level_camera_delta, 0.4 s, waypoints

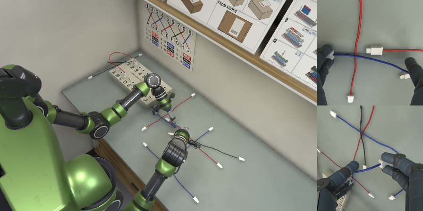R 113 1113 736, 16 86 47, -28 50 -82, 38, tips 0 -28 145, 12 27 146, -12 27 147. L 30 1197 939, 6 100 -6, 70 -9 -71, 123, tips 0 70 145, 12 -70 146, -12 -70 146. Base. Camera 1218, 0 76 65, 100 0 0

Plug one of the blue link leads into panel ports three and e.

R500500501500500500501t500500501i500501501m500500500 L500487501495500496495t500501501i500506503m500505503 B500500500
